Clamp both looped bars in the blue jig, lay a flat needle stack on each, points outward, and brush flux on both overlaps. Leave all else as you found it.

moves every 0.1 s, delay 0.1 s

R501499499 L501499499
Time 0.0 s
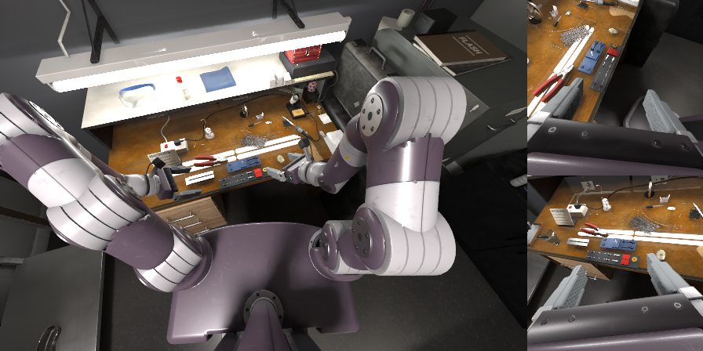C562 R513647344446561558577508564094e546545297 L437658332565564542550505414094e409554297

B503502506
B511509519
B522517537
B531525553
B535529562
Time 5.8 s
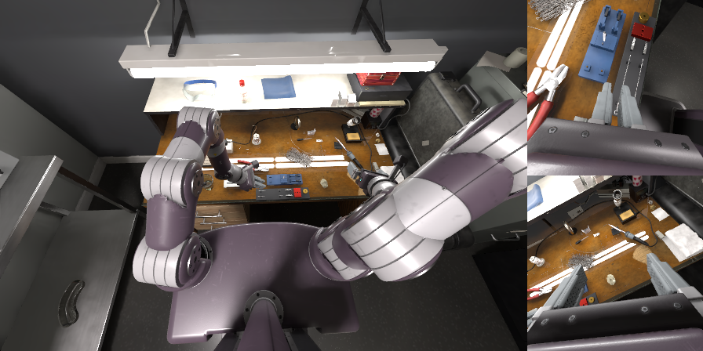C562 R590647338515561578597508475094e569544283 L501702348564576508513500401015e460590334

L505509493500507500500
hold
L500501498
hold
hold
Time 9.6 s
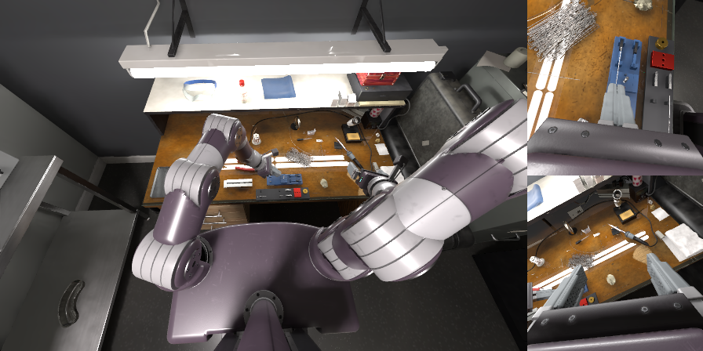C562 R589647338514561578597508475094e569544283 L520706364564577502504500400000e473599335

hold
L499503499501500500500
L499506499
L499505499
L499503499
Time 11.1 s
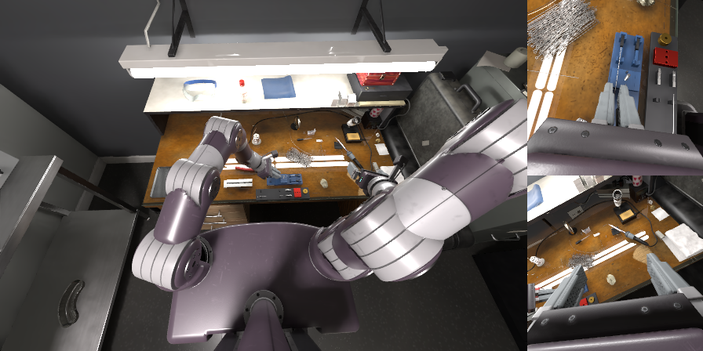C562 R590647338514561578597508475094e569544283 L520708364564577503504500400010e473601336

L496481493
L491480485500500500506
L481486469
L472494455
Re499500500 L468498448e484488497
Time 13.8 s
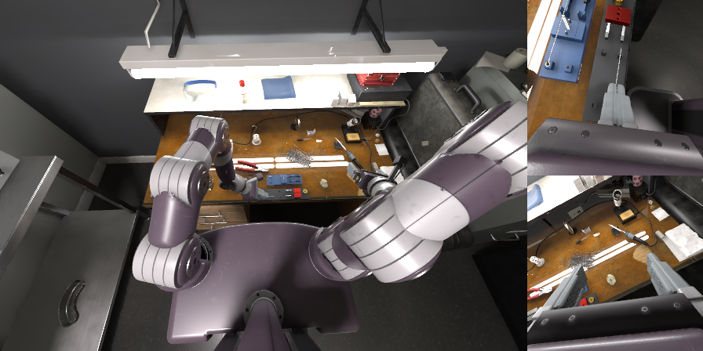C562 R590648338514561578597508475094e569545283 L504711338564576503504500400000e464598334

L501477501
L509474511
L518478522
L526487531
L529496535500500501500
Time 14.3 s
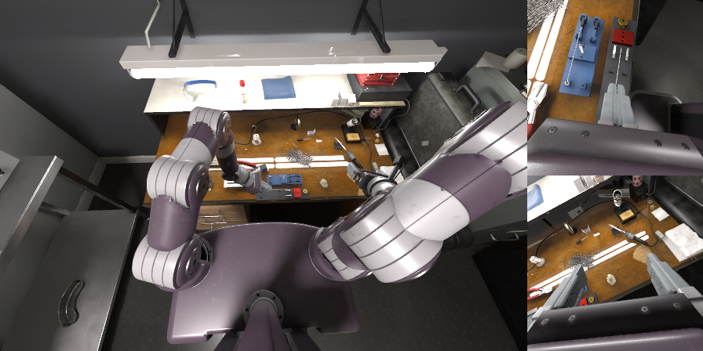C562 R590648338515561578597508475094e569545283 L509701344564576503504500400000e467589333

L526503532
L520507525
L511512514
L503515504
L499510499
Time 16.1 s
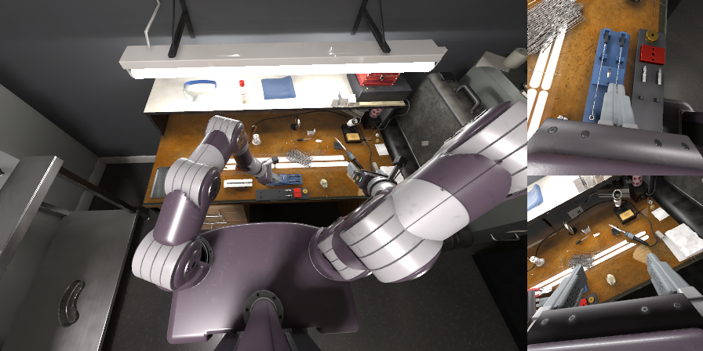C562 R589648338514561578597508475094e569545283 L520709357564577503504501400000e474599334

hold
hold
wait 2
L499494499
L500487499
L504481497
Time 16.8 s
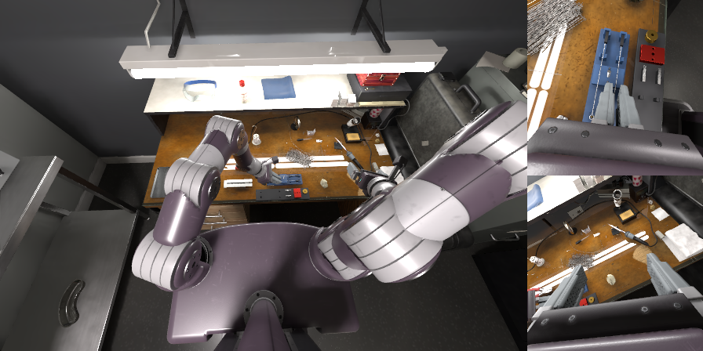C562 R589648338514561578597508475094e569545283 L520708357564577503504501400010e474599334

L510480492500500499540
L525486484500500499540
L539494476500500500540
L545499471500500500517
L541501473
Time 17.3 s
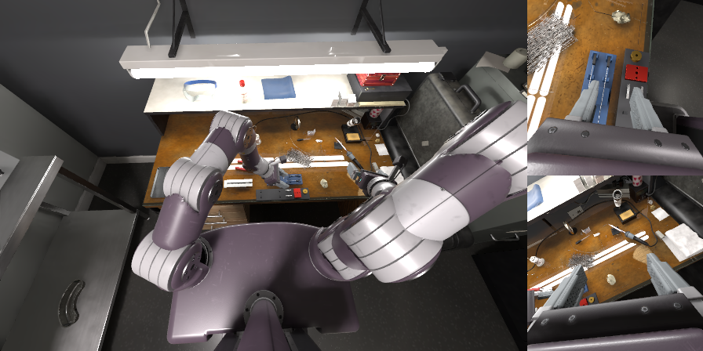C562 R590648338515561578597508475094e569545283 L530701351564577503504501400050e482592330

L527508482
L512514491
L502511497
hold
hold
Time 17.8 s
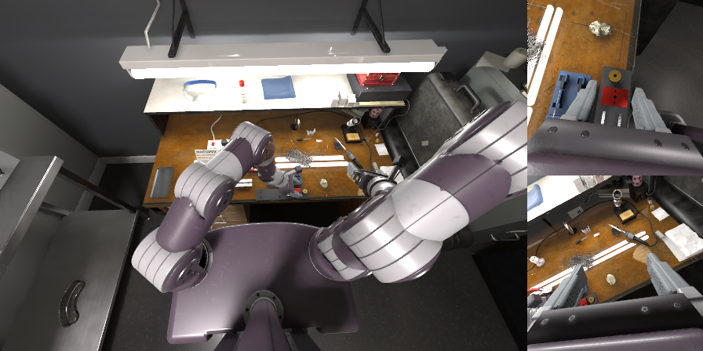C562 R589648338514561578597508475094e569545283 L542706343564576503504500400056e492596324

hold
L503505498500499500500
L505511497499498500500
L504513497499498500500
L501510499
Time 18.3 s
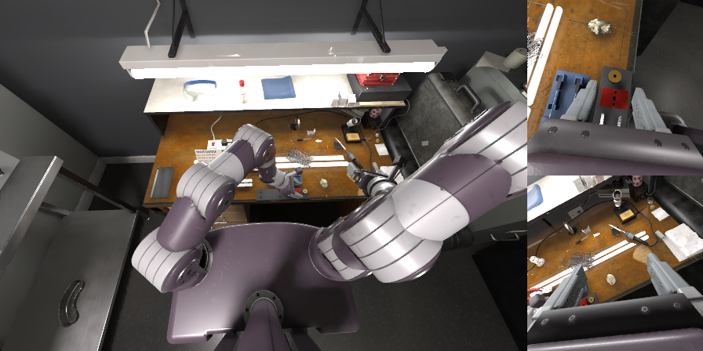C562 R589648338514561578597508475094e569545283 L544708342564576503506500400056e493598324

L499506498
hold
hold
L500499500501499500460
L499499500500499500460
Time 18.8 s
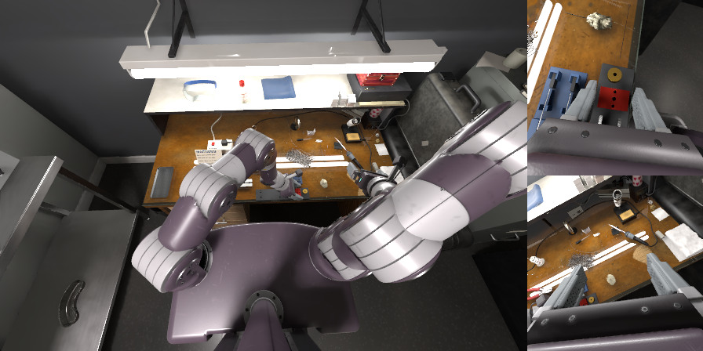C562 R589648338514561578597508475094e569545283 L544711342564576504506499400056e494601324

L499499499500500500460
L499500499500500500490
L500499499500500500490
L500499499500500500490
hold
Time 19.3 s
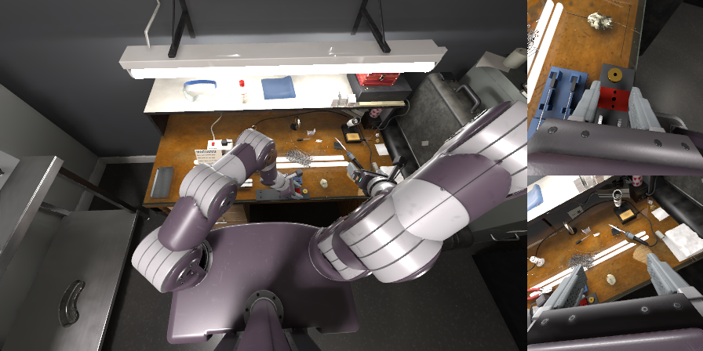C562 R589648338514561578597508475094e569545283 L544711342564576504507500400046e494601324

hold
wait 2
L499487499
L497475501
L489471512500501500500
L479475523500502500500
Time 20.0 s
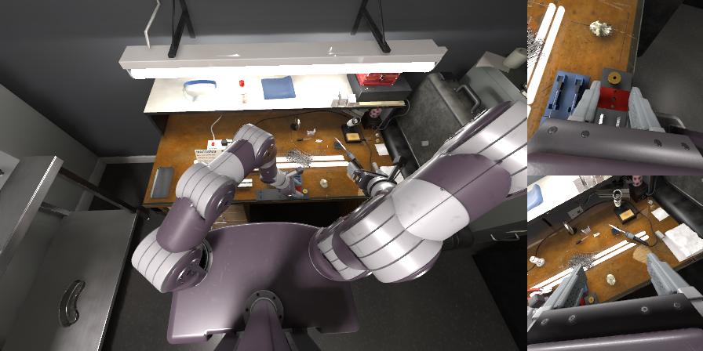C562 R589648338514561578597508475094e569545283 L543705343564577505507500400046e493596323

L470485532
L468495535501501500500
L473500530501501500500
L481500521
L490499510
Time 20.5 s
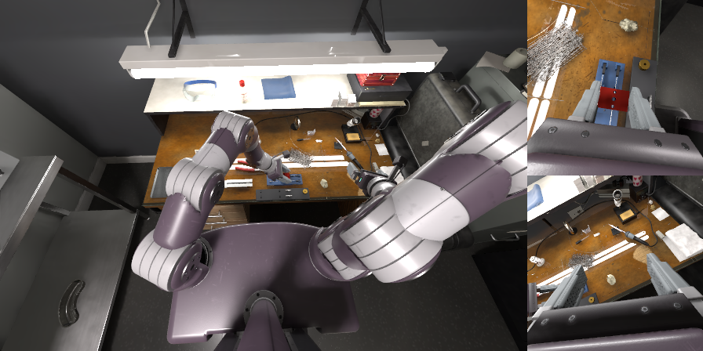C562 R590648338514561578597508475094e569545283 L530700359564576503504501400046e481593331

hold
hold
hold
L499499499500501500500
L499501499
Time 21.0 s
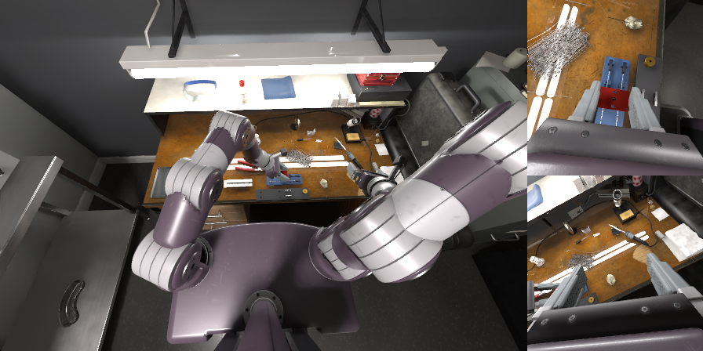C562 R589648338514561578597508475094e569545283 L528700361564577504505501400046e479593332

L500504499
L500505498
L500505498
L500505499
L500505499
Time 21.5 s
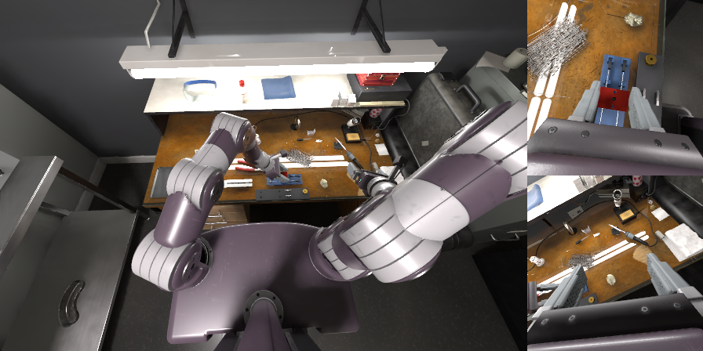C562 R589648338514561578597508475094e569545283 L529703360564577503504501400046e479595332

L499505499
L499505499
L499505499
L499504499500500500510
L499503499
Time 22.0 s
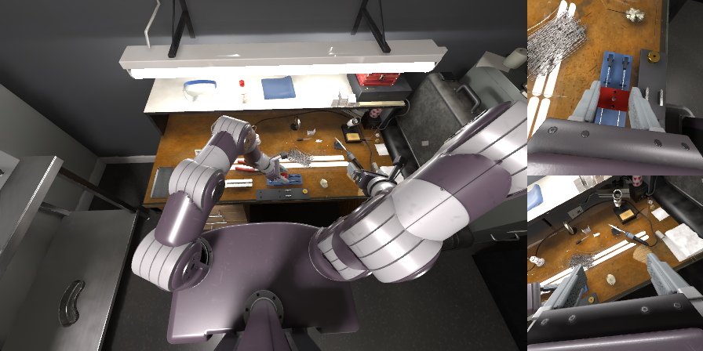C562 R589648338514561578597508475094e569545283 L529706360564577503504501400046e479598333

hold
hold
L499498499
L499493499
L500488499
L503486497499502501500
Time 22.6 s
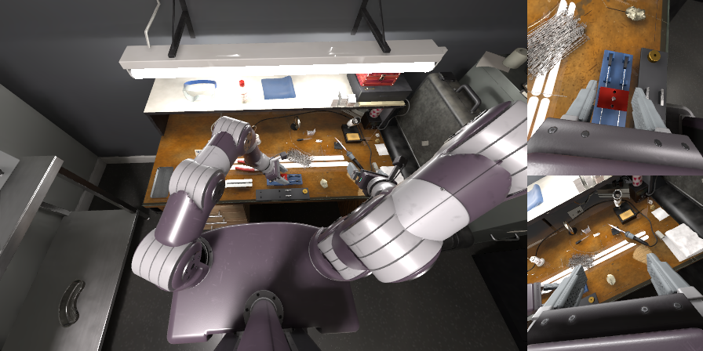C562 R589648338514561578597508475094e569545283 L529706360564577503504501400056e479598333

L508486494498505503481
L515491490496509507500
L520496487495512510500
L521500485495513512500
L519500485497513513500
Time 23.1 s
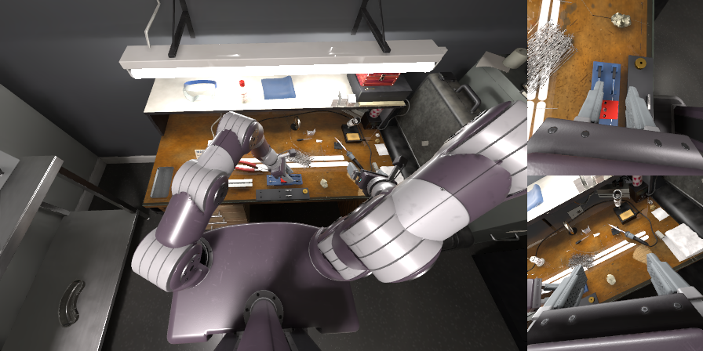C562 R590648338515561578597508475094e569545283 L535701357557582492492495400037e485594331

L516500486500511515500
L514500487502510516500
L513501487504509516500
L513502488506508516500
L512502489508506516500
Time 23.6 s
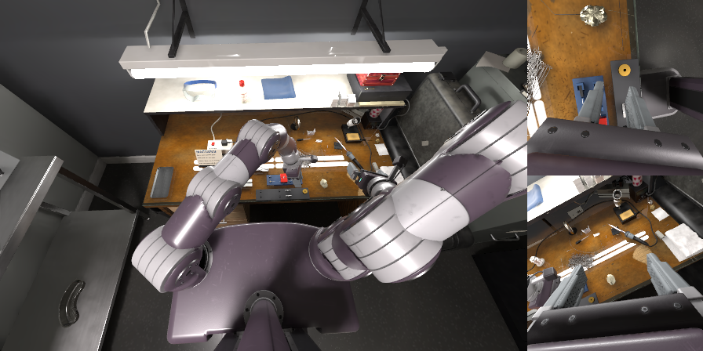C562 R589648338515561578597508475094e569545283 L544701349531594483475491404037e498595324

L510502490510506515500
L509503490510505514500
L509503491510505512500
L506509494507503508500
L502516497504501504500
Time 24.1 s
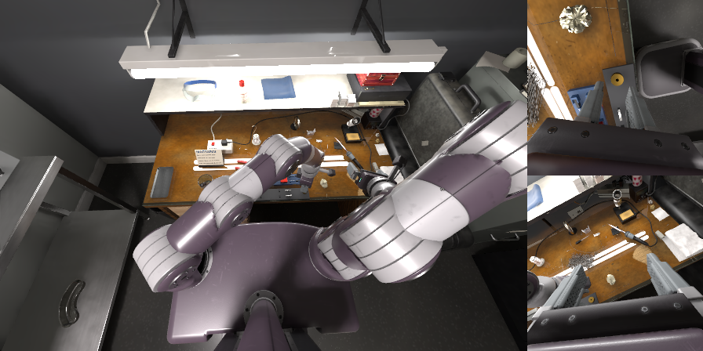C562 R589648338514561578597508475094e568545283 L550703344504600497466499406037e510597314

L499513499
hold
L499499499500500500500
L499499499
hold
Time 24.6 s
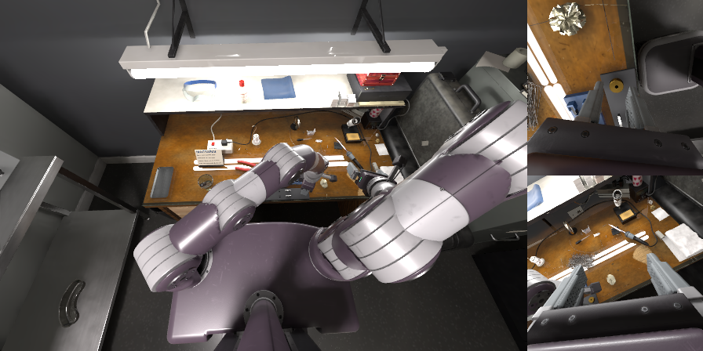C562 R589648338514561578597508475094e569545283 L551708343500600500466500406037e512602313

L498500499
L496506499
L494514498500501500500
L495516498
L497514499
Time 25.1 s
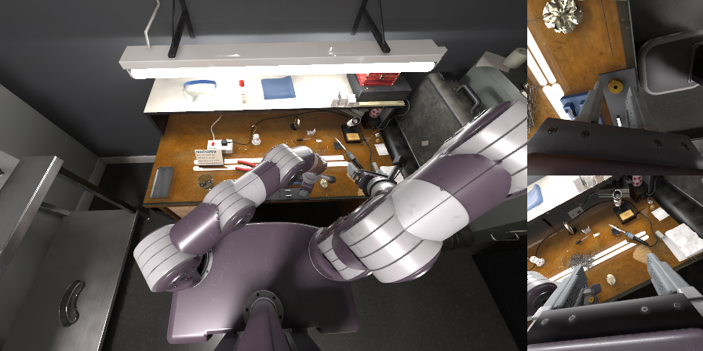C562 R589648338514561578597508475094e569545283 L550711343500600500465500406037e511604313

L498513499
L499513498
L499514498499500500465
hold
hold
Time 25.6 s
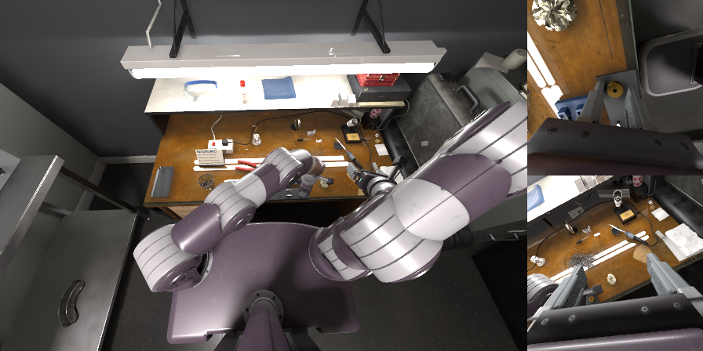C562 R590648338515561578597508475094e570545285 L551714344502600500465501406026e512608315

hold
hold
hold
L497501498
L496487499
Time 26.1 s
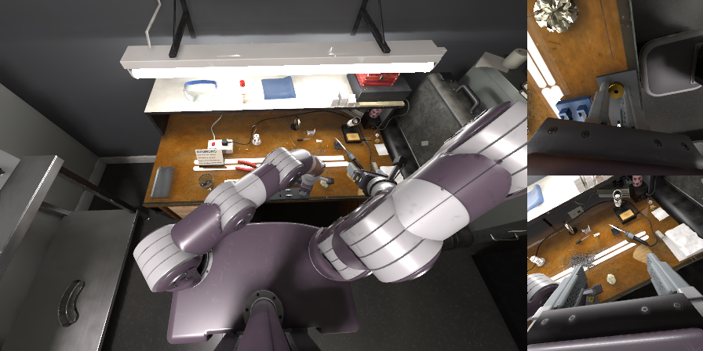C562 R590648338515561578597508475094e570545284 L550714344501600500465501406021e512607314

L490470504500498501500
L482460511500495501500
L467472520500491501500
L457488528500488501500
L455497530500488501500
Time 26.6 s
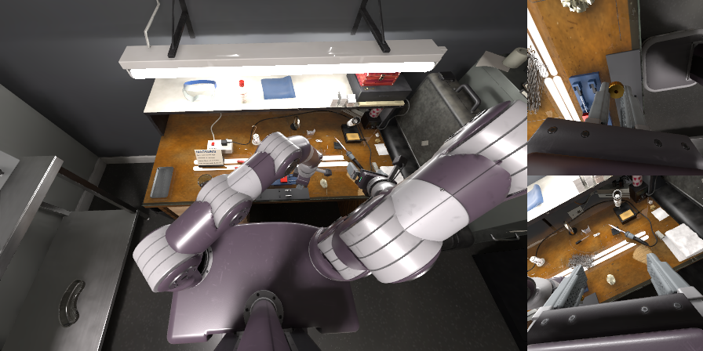C562 R589648338514561578597508475094e568545283 L542702348500600500471500404021e507594317

L459500527500489501500
L472507518501493501500
L486512508501496501500
L495509501
L498505500500500500500
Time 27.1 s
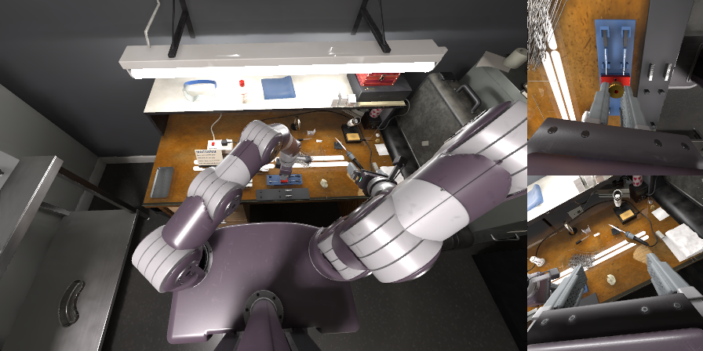C562 R589648338514561578597508475094e569545283 L526704360499600500487500401021e498594324

hold
hold
L503501500501500500500
L507497501501501500500
L507497500
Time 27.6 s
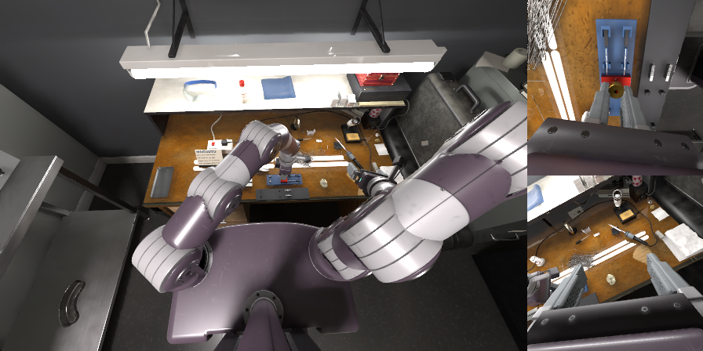C562 R589648338514561578597508475094e569545284 L526704361499600500487500401021e498595325

L503497499
hold
hold
hold
hold
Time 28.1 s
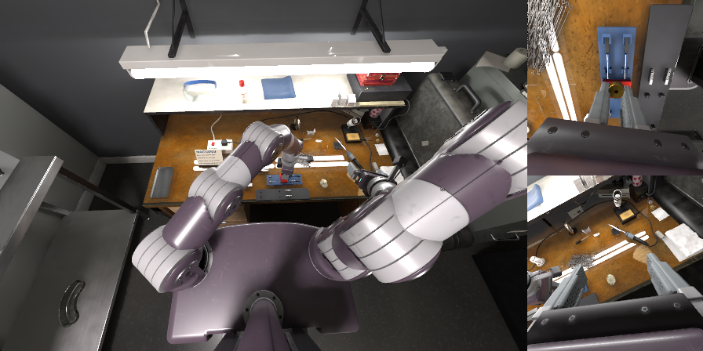C562 R589648338514561578597508475094e569545283 L528704360499600501486501401021e498595324

L500500499
L500501500501500499500
L500502500
L500503499
L499505499
L499504499
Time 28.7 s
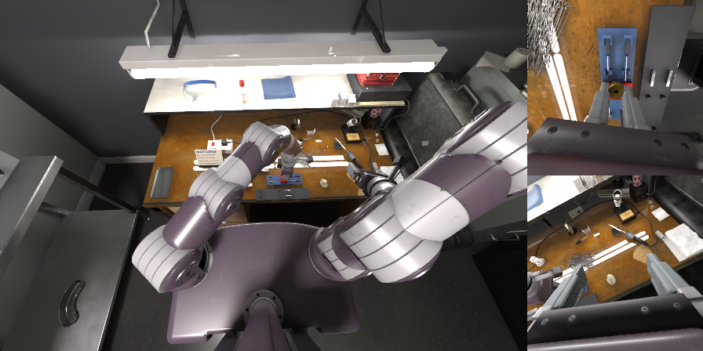C562 R589648338514561578597508475094e569545283 L528705361500600501486501401021e499596324

hold
hold
L499499499500504500500
L499499499500523500500
L500499499500543500500
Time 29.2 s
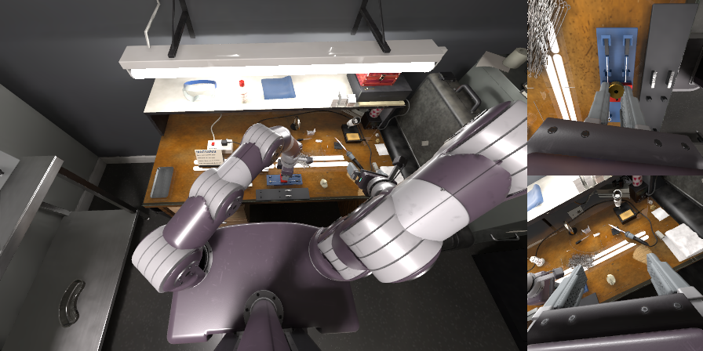C562 R589648338514561578597508475094e569545283 L528706360500600501484501401021e499597324

L500499500499554500500
L499499500499556501500
L499499499500557501500
L499499499500557500500
L498499500499557500500
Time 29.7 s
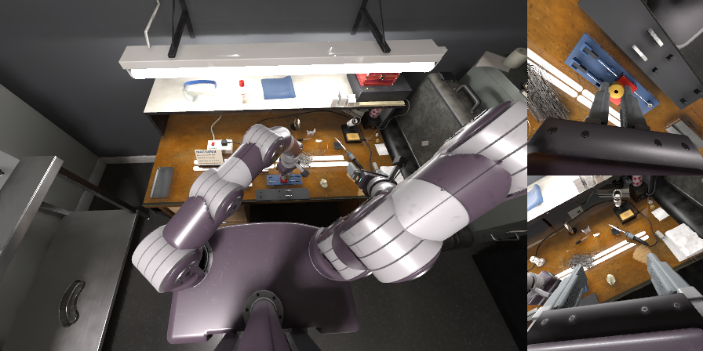C562 R589648338514561578597508475094e569545283 L528706360500600501412501452021e499597324

L498499502499557501500
L499500502500558501500
L500500502501558500500
L500499502500557499500
L501499503500555500500
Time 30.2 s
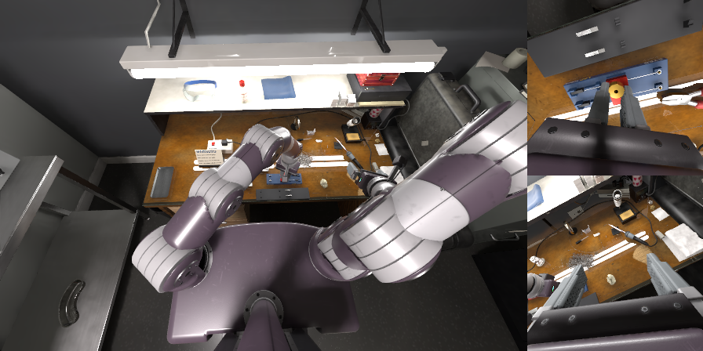C562 R589648338514561578597508475094e569545284 L528706360500600501414499551021e499597324

L501499503500542500500
L502499503501528499500
L502498502501520499500
L501498502501519499500
L502498502501519499500
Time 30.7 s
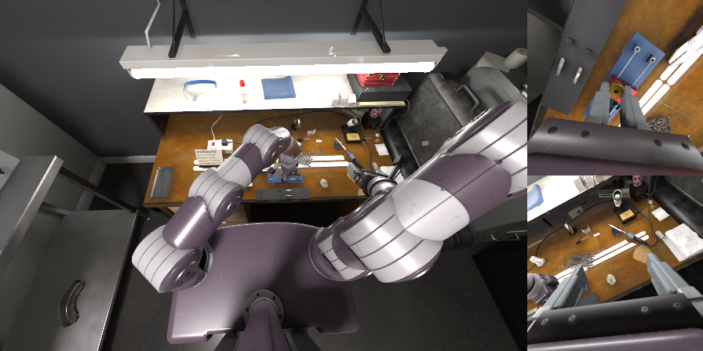C562 R590648338514561578597508475094e569545283 L528707360500600501465499594021e499597324

L502499501501521500500
L502499501500534500500
L502499501500546499500
L502499500500540499500
L502499500500527500500
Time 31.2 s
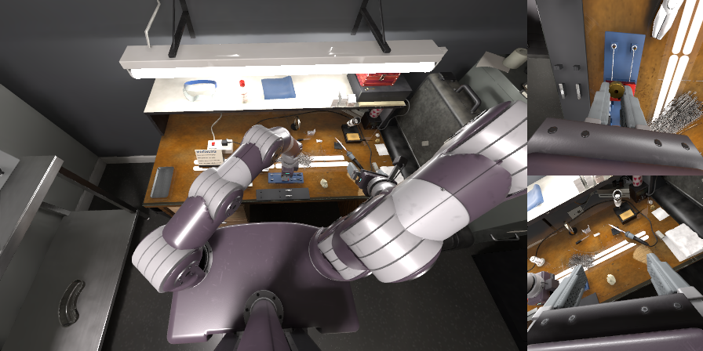C562 R590648338514561578597508475094e569545283 L528707360500600501519499598021e499598324

L502499499500521500500
L502499499500519499500
L501499499500519499500
L501499499500521499500
L502499499500534500500
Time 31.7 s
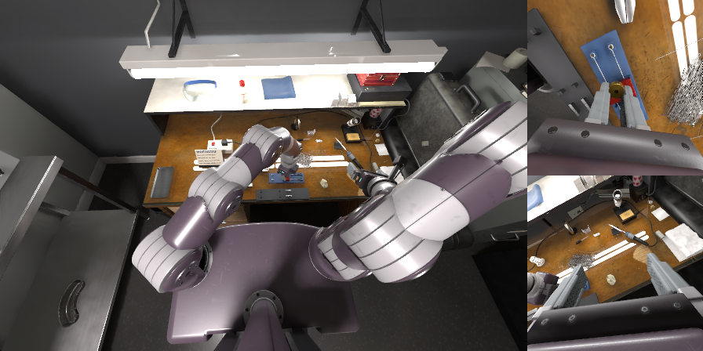C562 R590648338514561578597508475094e569545283 L528707361500600501557499582021e499598324

L502499498499548500500
L501499498499556500500
L501499498499557500500
L500499498500557500500
L500499497499553500500
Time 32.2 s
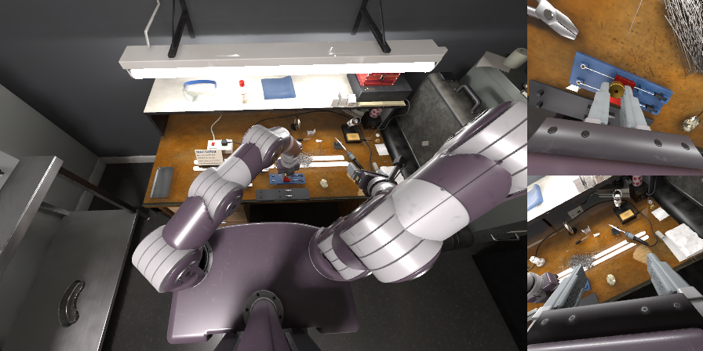C562 R589648337514561578597508475094e569545283 L528707361500600501599500513021e499598323

L499499497499534500500
hold
L499500496
hold
L499500496500501500510
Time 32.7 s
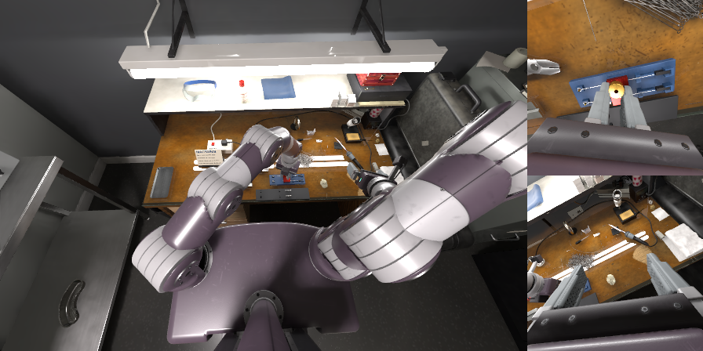C562 R589648337514561578597508475094e569545283 L528706361500600502593500463021e498598323

L499499496
L499498497499496500500
L499497499500477500500
L499499500500456500500
L499499500500446499500
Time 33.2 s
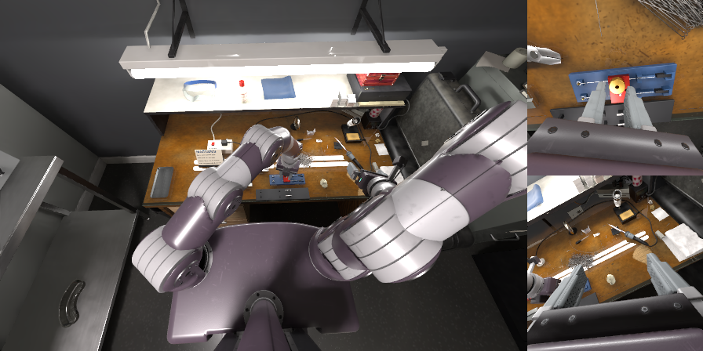C562 R589648338514561578597508475094e569545283 L528706361500600502599500483031e498597324

L499499499501444499500
L499499499501444500500
L500499499501444500500
L499499499500444500500
L499499499500443499500
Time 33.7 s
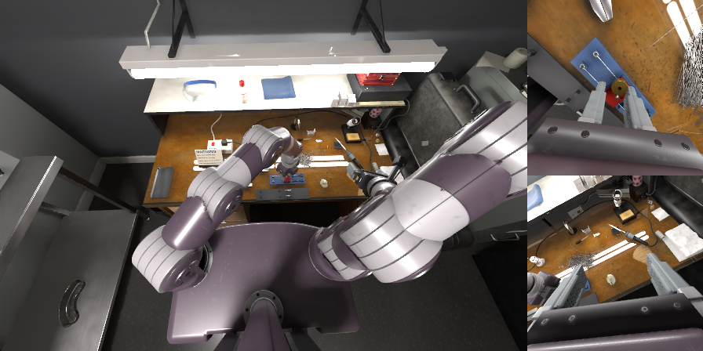C562 R589648338514561578597508475094e569545283 L528706361500600502567499575031e498598324

L499499499501444499500
L499499499501444500500
L499499499500444500500
L499499499500444499500
L499499499501444499500
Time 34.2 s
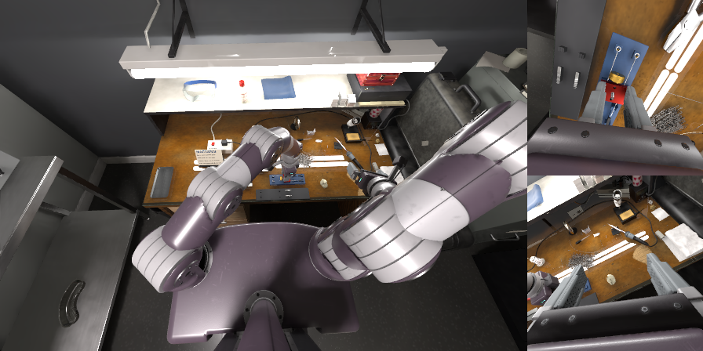C562 R589648338514561578597508475094e569545283 L528706361500600501471499596031e498598324

L499499499501444500500
L500499499501444500500
L500499499501443499500
L499499499501444499500
L499499499500444499500
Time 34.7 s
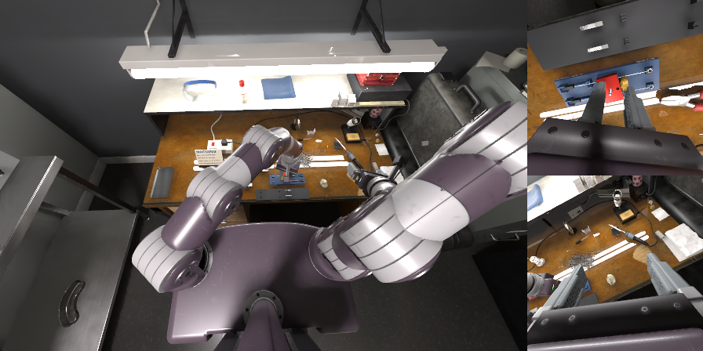C562 R589648338514561578597508475094e569545283 L528706360500600502403500526031e498598323

L499499500500444499500
L499499499501444499500
L499499499501444500500
L500499499501444500500
L500499499501444499500
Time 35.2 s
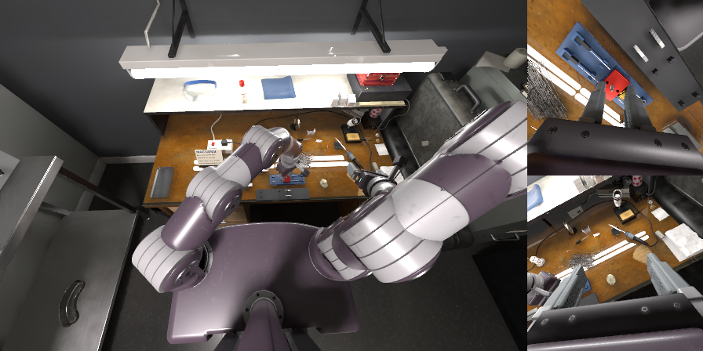C562 R589648338514561578597508475094e569545283 L528706361500600501427501432031e498598323

L499499499501443499500
L499499500500444499500
L499499500500444499500
L499499499501444500500
L499499499501448500500
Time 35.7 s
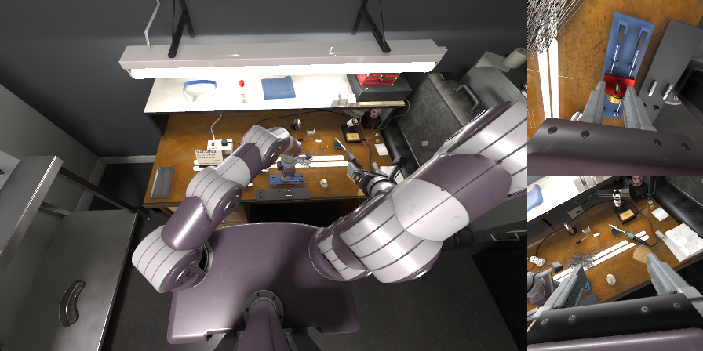C562 R589648338514561578597508475094e569545283 L528706361500600501520501402031e498598323

L499499499501466500500
L499499499
hold
L500499499500500500469
hold
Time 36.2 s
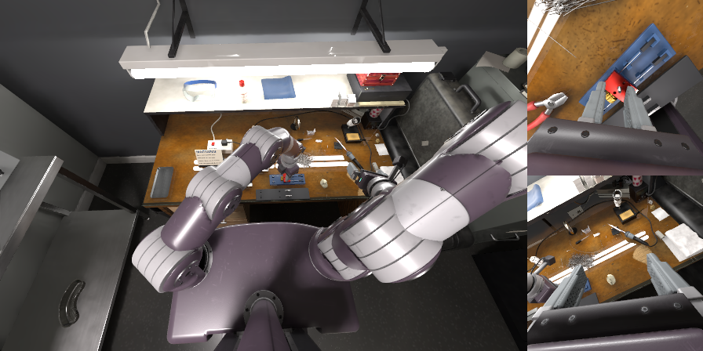C562 R589648338514561578597508475094e569545283 L528706361500600501557501418031e498598323

hold
hold
L498499500500504500500
L498499500500523500500
L498499499500544500500
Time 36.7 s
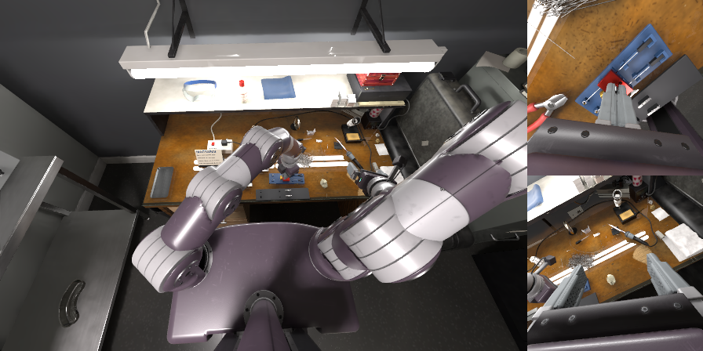C562 R589648338514561578597508475094e569545283 L528706361500600501552501415005e498598323

L499499499500554500500
L499499498500556501500
L500499497499557501500
L500500497499557501500
L499500497499556500500
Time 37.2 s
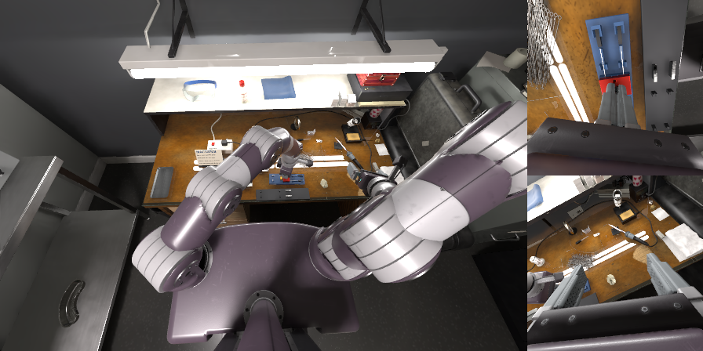C562 R589648337514561578597508475094e569545283 L528706361500600502459502409005e498598323

L498500496499557500500
L498500496499557501500
L498500496499556501500
L498500497499556501500
Re500500501 L497500497499557501500e502499503
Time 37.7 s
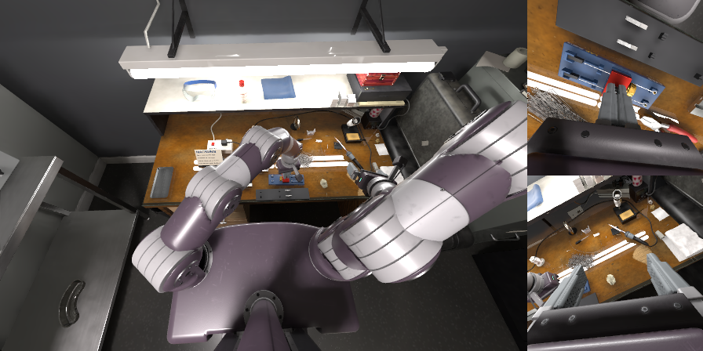C562 R589648337514561578597508475094e568545283 L529706361501600502401501486005e498598323

L497500497499557502500
L496500498499557502500
L496500498499557502500
L496500499500557502500
L497500499500557501500
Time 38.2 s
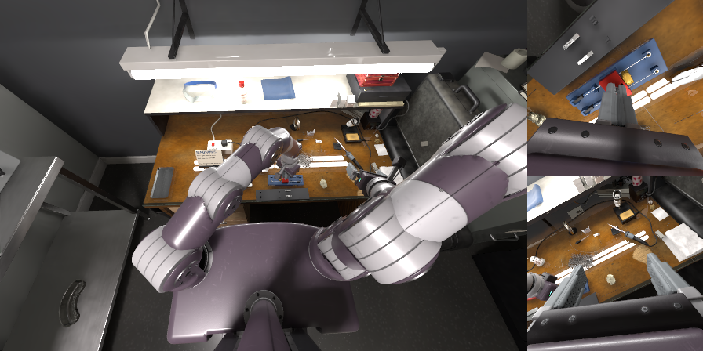C562 R589649338514561578597508475094e568546283 L529707361501600501436500577005e498598324

L497500500500557501500
L497500501500557501500
L497501501501556501500
L498501502501557501500
L498501502500556501500
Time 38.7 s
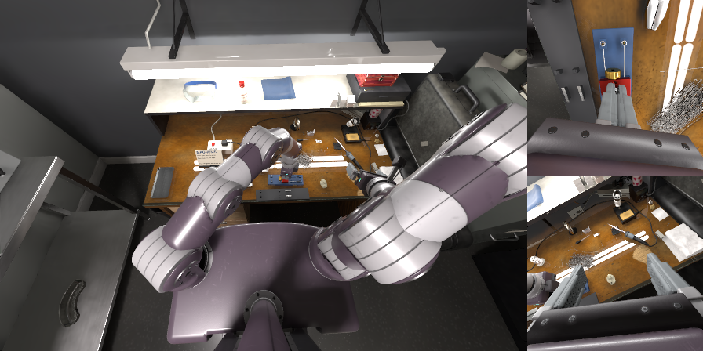C562 R589649338514561578597508475094e568546284 L528707360501600501532499595005e498598324

L499501502500556501500
L499501502500557500500
L499501502500557500500
L500501502500557500500
L500501501500556500500
